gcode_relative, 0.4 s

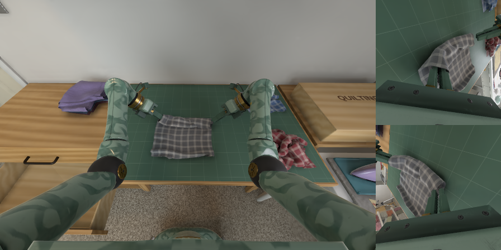R 573 -126 843, 1 64 -76, 56 -63 -53, 6. L 574 116 846, 1 -64 -77, -56 -63 53, 7. Base. Head 0 52. Camera 159 0 1323, 62 0 -78, 0 -100 0

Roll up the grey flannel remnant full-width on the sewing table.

T1 G91 G1 X0.2 Y-16.9 Z18.0 A-1.1 B1.5 C-2.3 S10.1
T2 G91 G1 X-0.8 Y17.3 Z18.2 A0.9 B1.5 C2.5 S11.9
